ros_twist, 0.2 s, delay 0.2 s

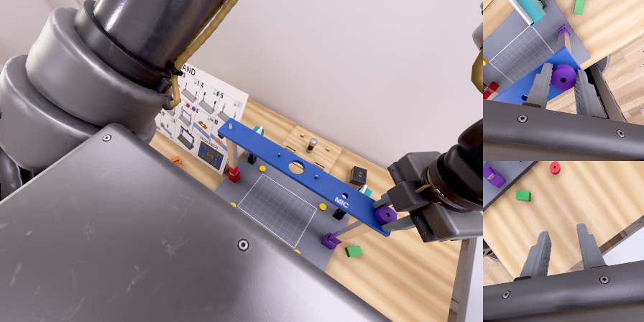R 401 -359 202, 22 43 -88, 89 -46 0, 34. L 336 -106 282, 0 0 -100, -77 -64 0, 29. Base. Camera 105 39 633, 41 30 -86, 59 -81 0

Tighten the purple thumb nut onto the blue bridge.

right_twist: {linear: {x: 0.000, y: 0.000, z: 0.000}, angular: {x: 0.00, y: 0.00, z: 0.00}}
right_gripper: {position: 0.034}
left_twist: {linear: {x: -0.001, y: -0.001, z: -0.001}, angular: {x: -0.02, y: 0.00, z: -2.05}}
left_gripper: {position: 0.023}
cmd_vel: {linear: {x: 0.000, y: 0.000}, angular: {z: 0.00}}
